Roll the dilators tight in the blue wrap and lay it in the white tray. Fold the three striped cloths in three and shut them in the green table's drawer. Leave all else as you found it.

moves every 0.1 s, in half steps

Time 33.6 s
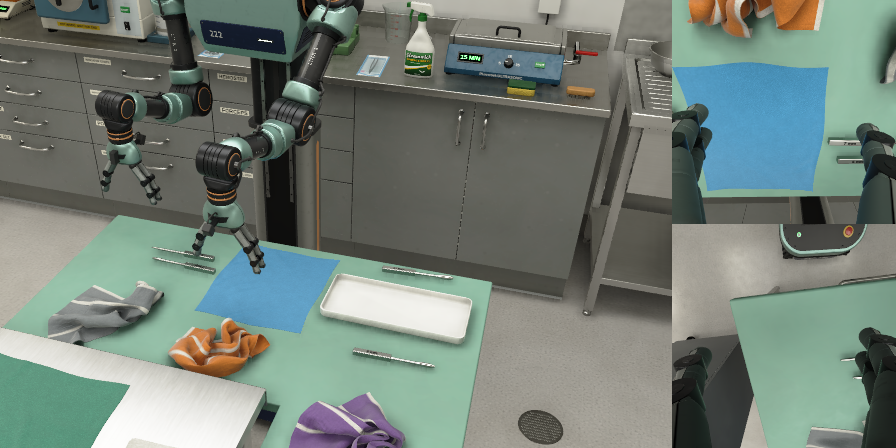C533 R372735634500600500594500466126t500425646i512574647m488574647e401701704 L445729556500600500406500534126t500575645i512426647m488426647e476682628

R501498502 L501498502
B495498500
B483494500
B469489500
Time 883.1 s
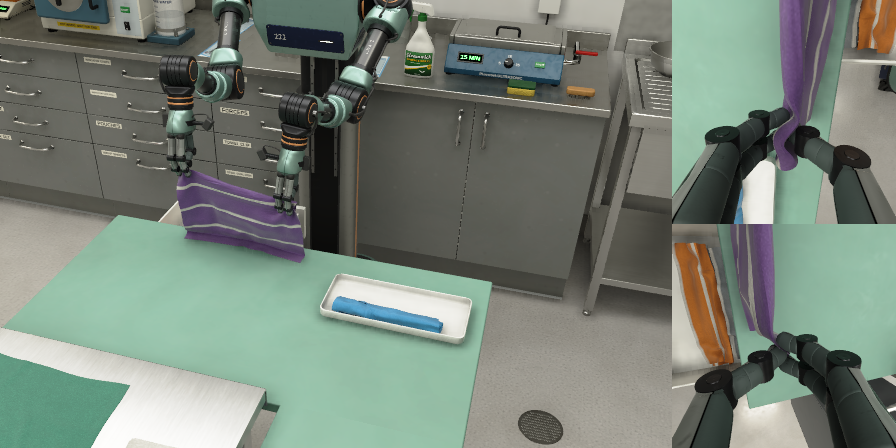C533 R412709618499596474473475407000t500494644i512502647m488502646e425689704 L473723600487597481528522594000t500507646i512497647m488495648e508692682

R504464520 L504466520
R504464520498500501500 L504464520
R504466518498500501500 L506466517
R505470515498500501500 L505470515498500501500
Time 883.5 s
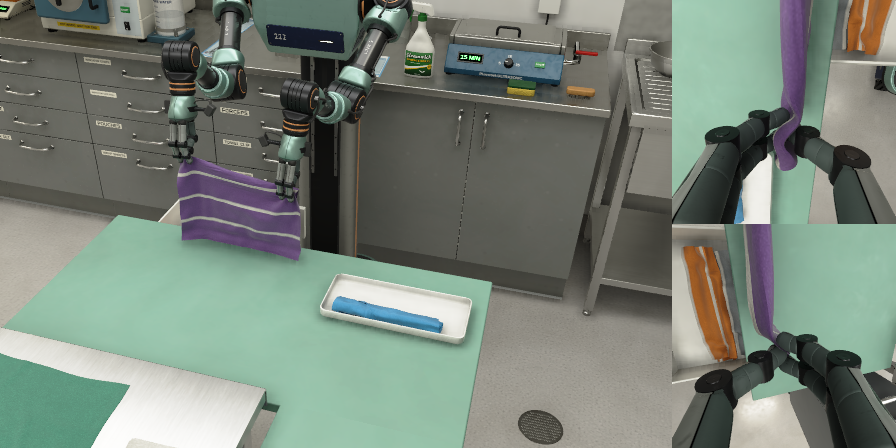C533 R412702622499596472473473408000t500494644i512502647m488502646e427689704 L474716604487597481528522594000t500507646i512497647m488495648e507693683

R504474511 L504474511
R504478511 L503478509
R503484508498500501500 L503484508
R502490506 L502488506
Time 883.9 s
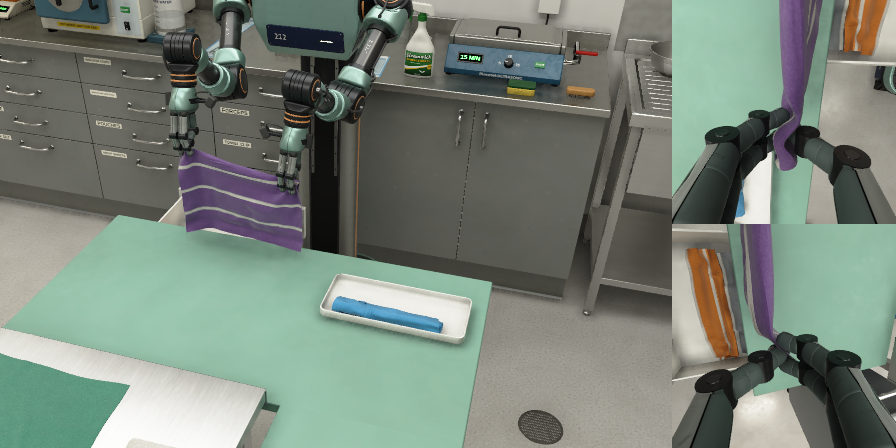C533 R413699623499596471473472408000t500494644i512502647m488502646e428689704 L475713605487597481528522593000t500507646i512497647m488495648e507693683

R501494504
hold
hold
hold
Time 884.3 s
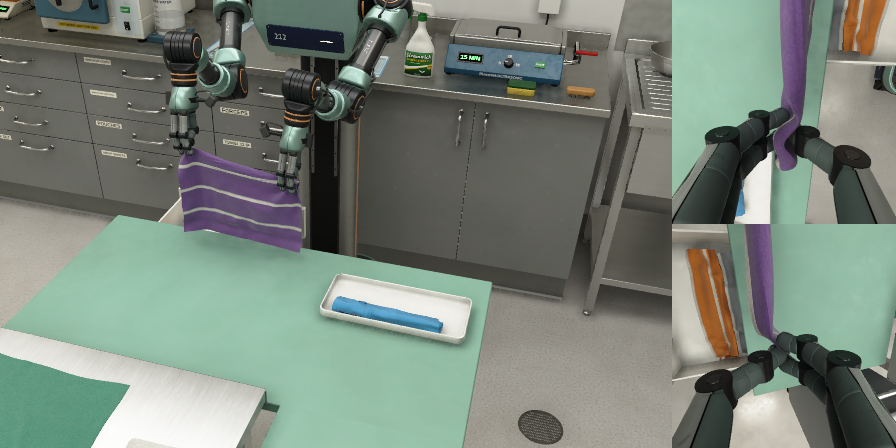C533 R413698623499596471473472408000t500494644i512502647m488502646e428689704 L475712605487597481528522593000t500507646i512497647m488495648e507693683

hold
hold
hold
hold
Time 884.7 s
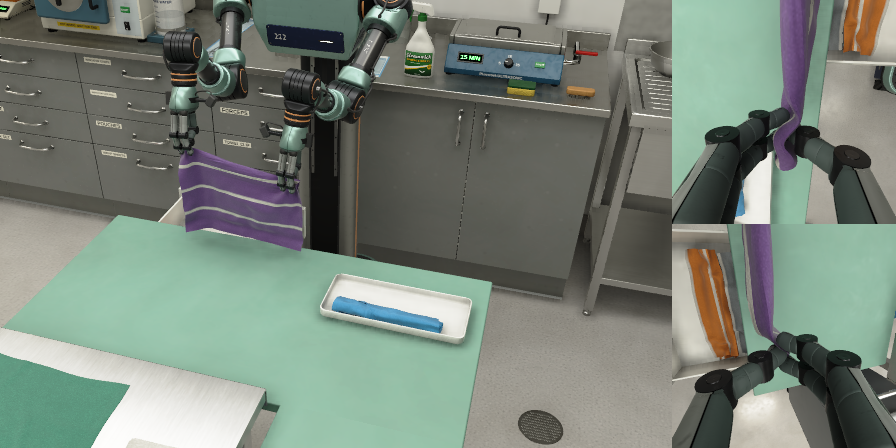C533 R413698623499596471473472408000t500494644i512502647m488502646e428689704 L475712605487597481528522593000t500507646i512497647m488495648e507693683

hold
hold
hold
hold
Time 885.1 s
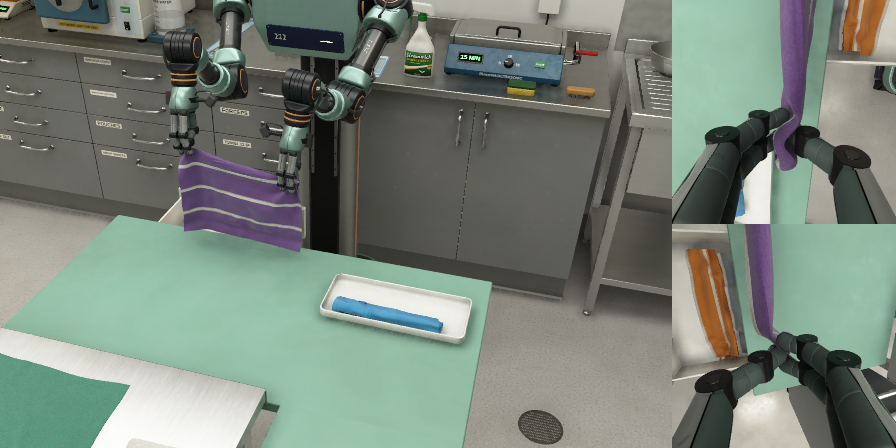C533 R413698623499596471473472408000t500494644i512502647m488502646e428689704 L475712605487597481528522593000t500507646i512497647m488495648e507693683

hold
hold
hold
hold
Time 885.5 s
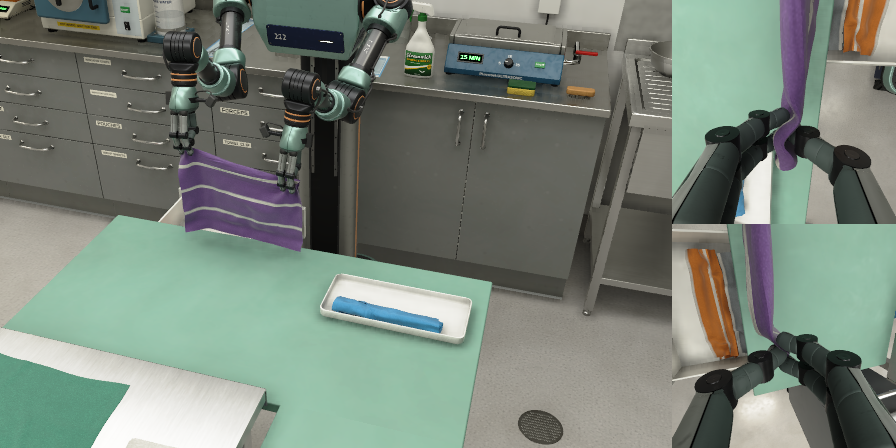C533 R413698623499596471473472408000t500494644i512502647m488502646e428689704 L475712605487597481528522593000t500507646i512497647m488495648e507693683

hold
hold
hold
hold
hold
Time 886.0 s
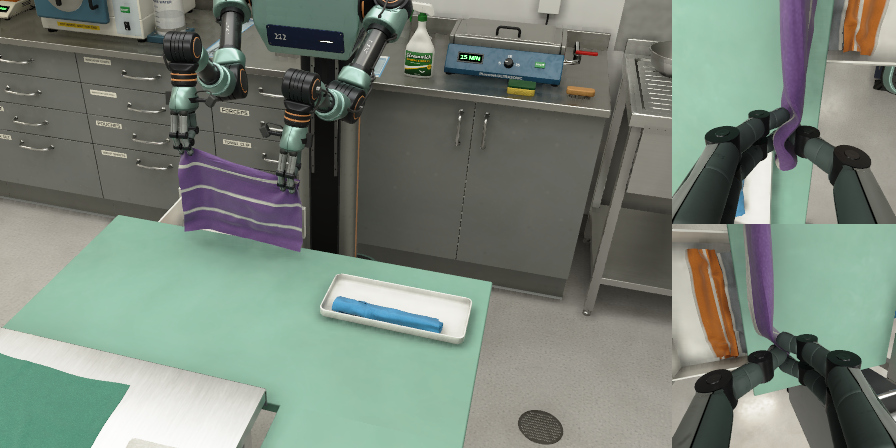C533 R413698623499596471473472408000t500494644i512502647m488502646e428689704 L475712605487597481528522593000t500507646i512497647m488495648e507693683

hold
hold
B494500500
B480500500
B465500500
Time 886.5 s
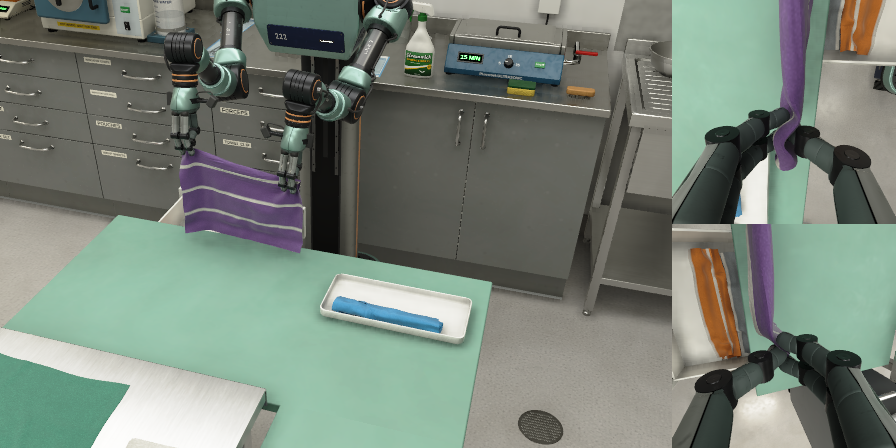C533 R413699625499596472473473408000t500494644i512502647m488502646e429689707 L475713607487597481528522594000t500507646i512497647m488495648e508693686

B457500500
B458500500
B470500500
B486500500
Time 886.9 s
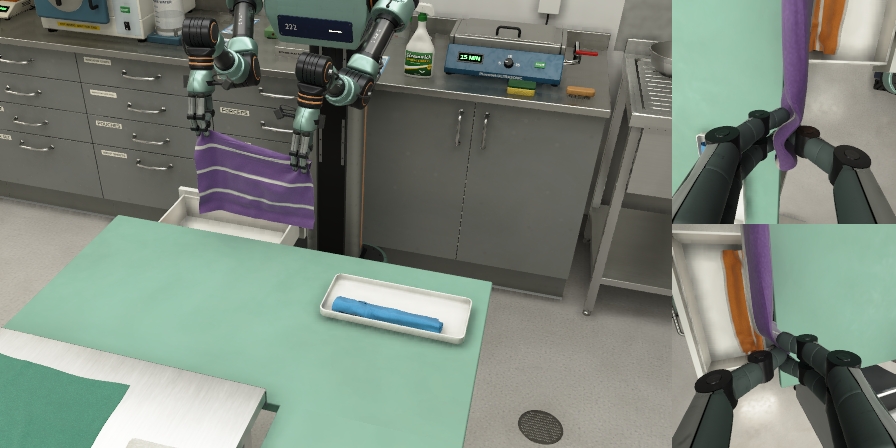C533 R420697646498595470473471408000t500494644i512502647m488502646e434689723 L481711628486597480527524593000t500507646i512497647m488495648e512693702

hold
hold
hold
hold
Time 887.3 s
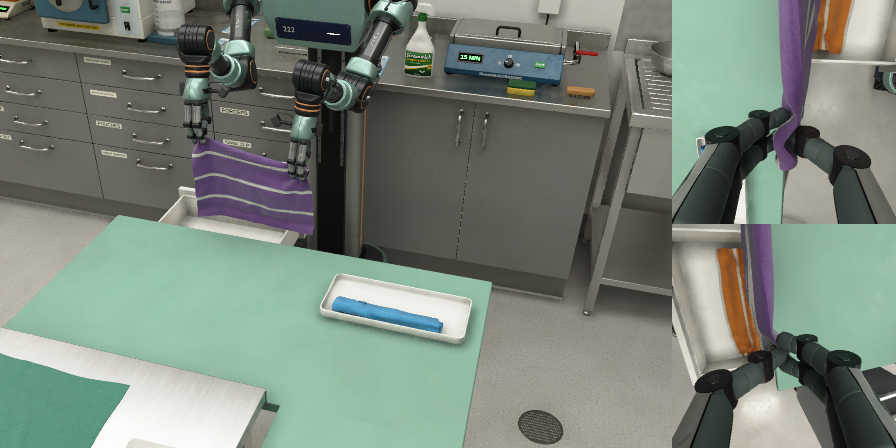C533 R418699641499596472473473408000t500494644i512502647m488502646e433688723 L480713623487597481528522594000t500507646i512497647m488495648e512692702

hold
hold
hold
hold
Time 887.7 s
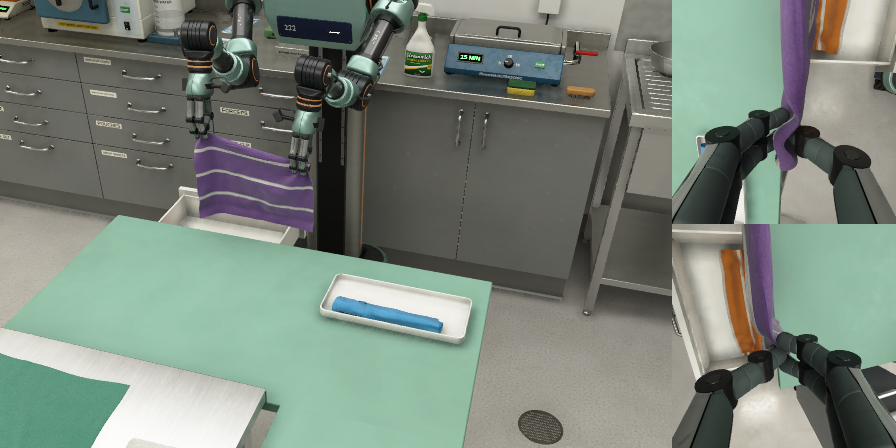C533 R419698643499596471473472408000t500494644i512502647m488502646e434689723 L480712625487597480528523593000t500507646i512497647m488495648e512693702

hold
hold
hold
hold
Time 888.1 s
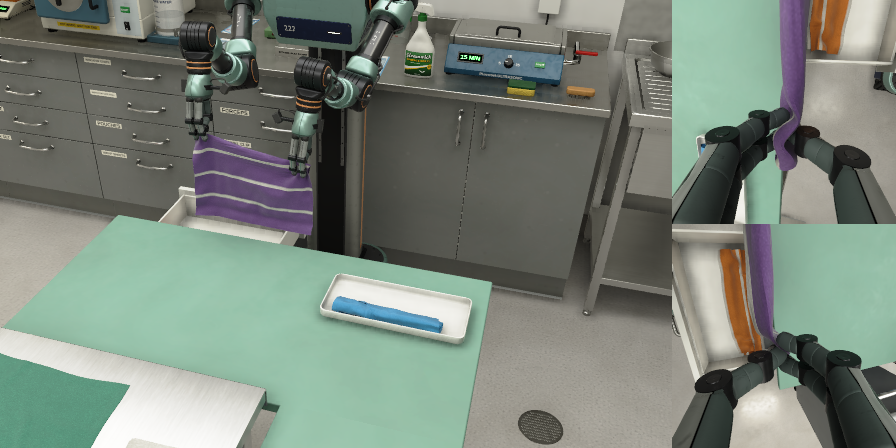C533 R419698643499596471473472408000t500494644i512502647m488502646e433689723 L480712625487597481528522593000t500507646i512497647m488495648e512693702

hold
hold
hold
hold
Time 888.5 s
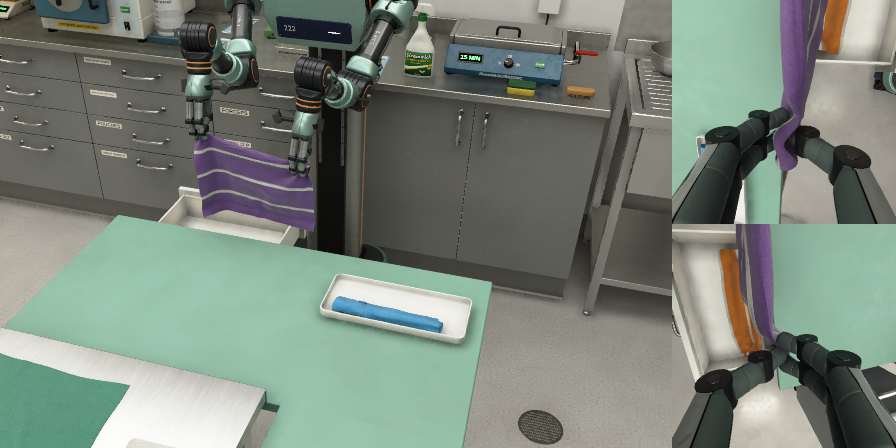C533 R419698643499596471473472408000t500494644i512502647m488502646e433689723 L480712624487597481528522593000t500507646i512497647m488495648e512693702

hold
hold
hold
hold
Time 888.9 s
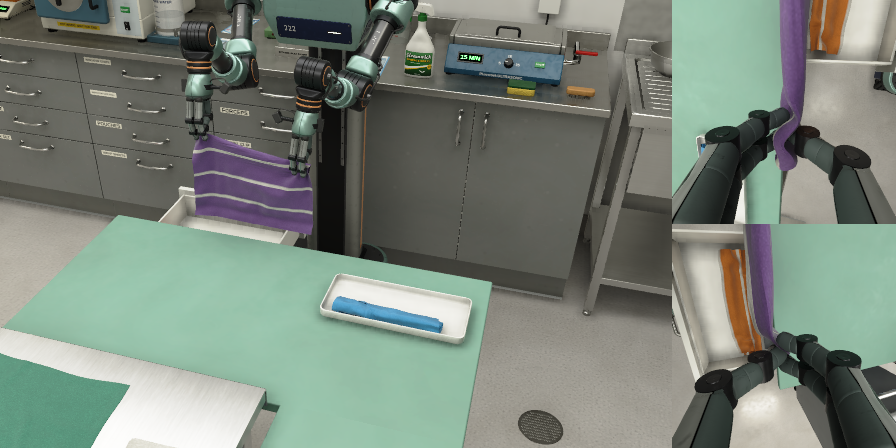C533 R419698643499596471473472408000t500494644i512502647m488502646e433689723 L480712625487597481528522593000t500507646i512497647m488495648e512693702

hold
hold
hold
hold
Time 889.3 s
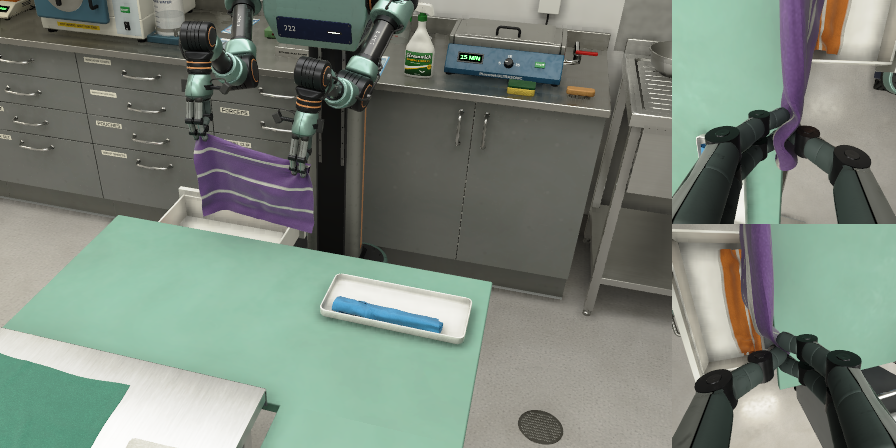C533 R419698643499596471473472408000t500494644i512502647m488502646e433689723 L480712625487597481528522593000t500507646i512497647m488495648e512693702

hold
hold
hold
hold
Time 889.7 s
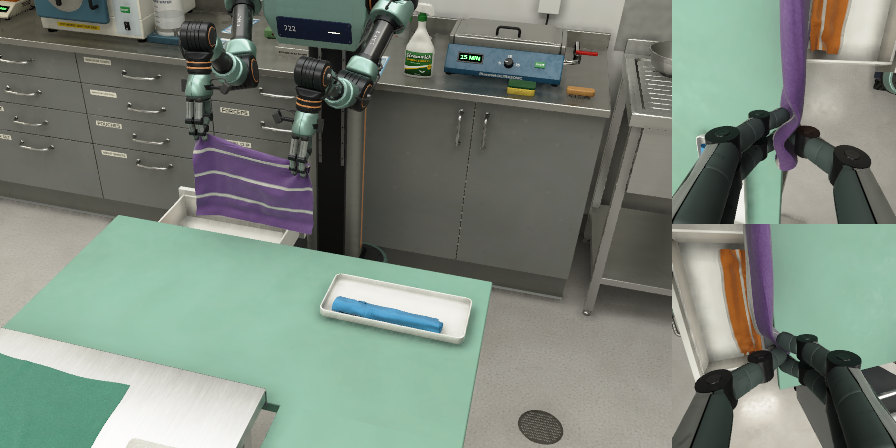C533 R419698643499596471473472408000t500494644i512502647m488502646e433689723 L480712625487597481528522593000t500507646i512497647m488495648e512693702

hold
hold
hold
hold
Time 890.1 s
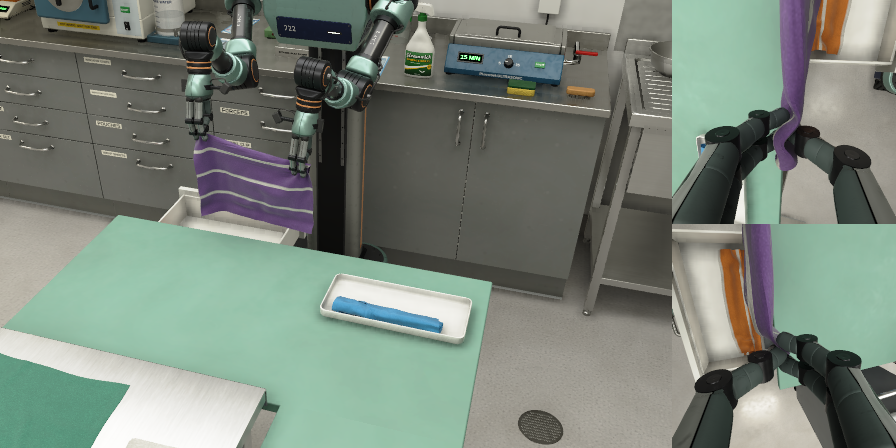C533 R419698643499596471473472408000t500494644i512502647m488502646e433689723 L480712625487597481528522593000t500507646i512497647m488495648e512693702

hold
hold
hold
hold
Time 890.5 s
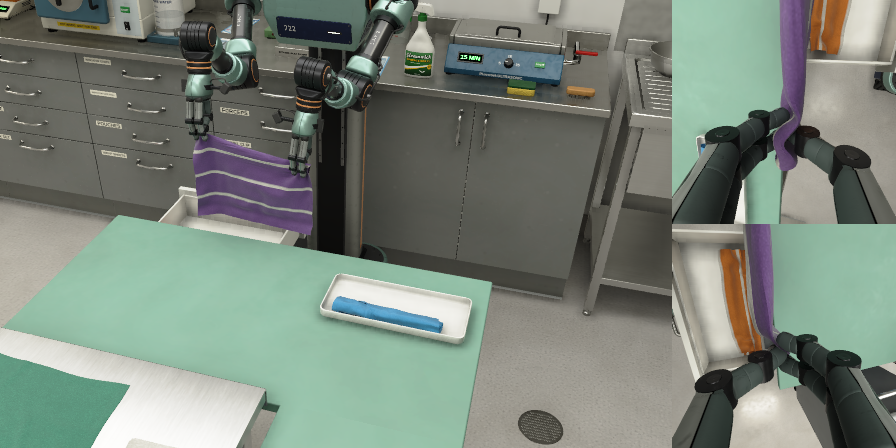C533 R419698643499596471473472408000t500494644i512502647m488502646e433689723 L480712625487597481528522593000t500507646i512497647m488495648e512693702

hold
hold
hold
hold
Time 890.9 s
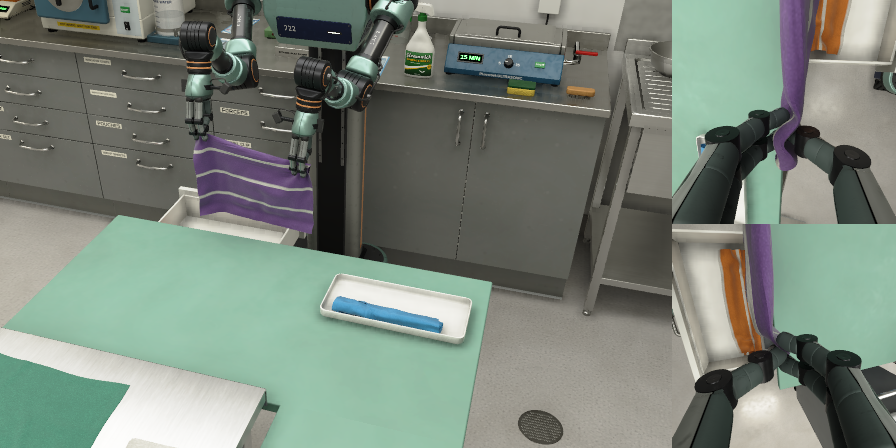C533 R419698643499596471473472408000t500494644i512502647m488502646e433689723 L480712625487597481528522593000t500507646i512497647m488495648e512693702

hold
hold
hold
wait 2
R501502502 L501502504
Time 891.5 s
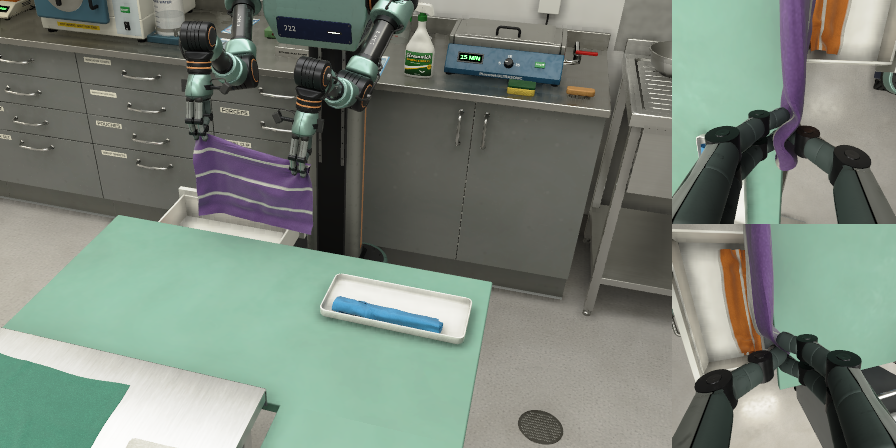C533 R419698643499596471473472408000t500494644i512502647m488502646e433689723 L480712625487597481528522593000t500507646i512497647m488495648e512693702

R501508502502500499500 L501508504
R501518504 L501518504502500499500
R501526502504500499500 L501526502504500499500
R501536502506500498500 L501534502506500498500
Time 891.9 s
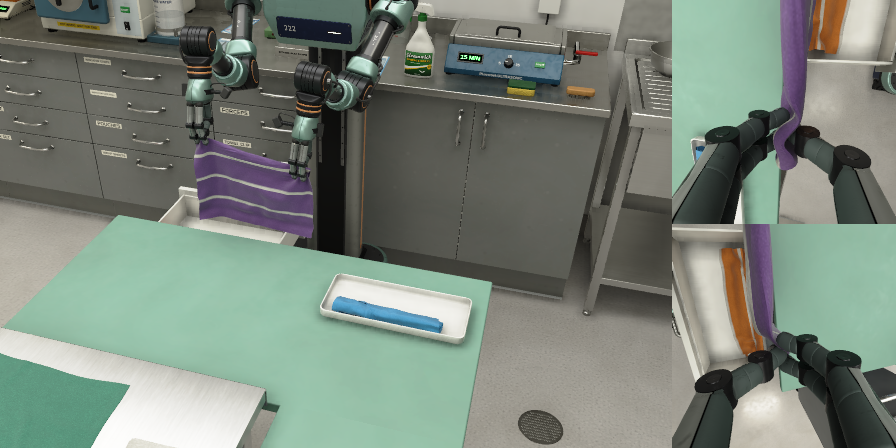C533 R419702643499596473472474408000t500494644i512502647m488502646e433690724 L480716625487598482528521594000t500507646i512497647m488495648e513694703

R499540503506500498500 L501538502506500498500
R499538503504500499500 L501538502506500498500
R499538498504500499500 L501536502506500498500
R497536491504500499500 L501532502504500499500
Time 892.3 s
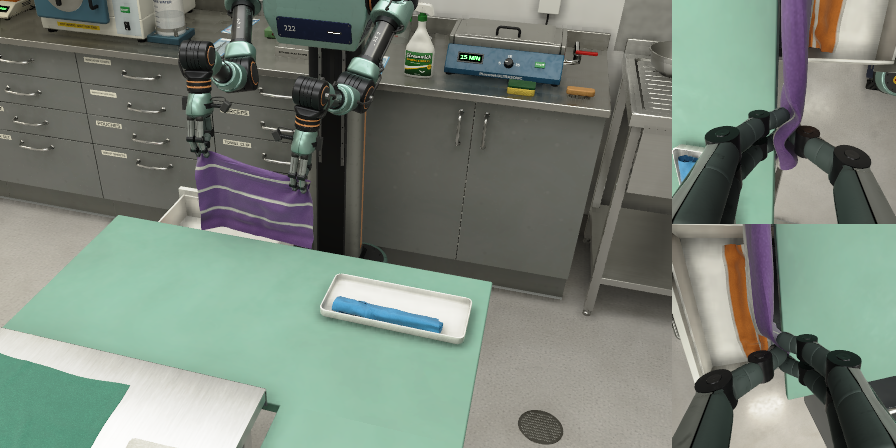C533 R419711642500597477472478407000t500494644i512502647m488502646e433691725 L480725625489598487528516595000t500507646i512497647m488495648e514694703

R496536487504500499500 L500530500504500499500
R494530483 L499528498504500499500
R494526483502500499500 L499522498504500499500
R496516489 L500514500
